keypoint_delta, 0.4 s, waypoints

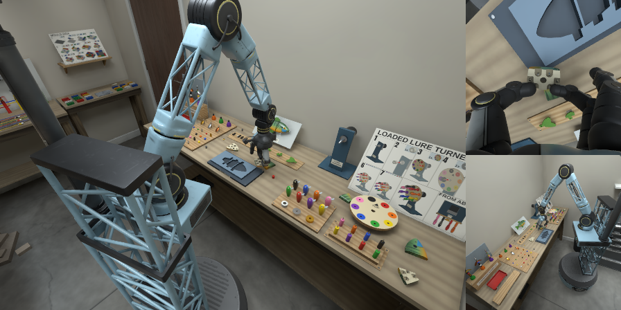R 121 709 912, 0 100 0, -18 0 98, 24, tips 0 -25 158, 30 95 176, 0 22 160, -30 95 176. Base. Camera 773, -3 59 81, 100 4 0

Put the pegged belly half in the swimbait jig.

R416497516480500515520500483t500511494i500500500m500482491r500500500 B500500500
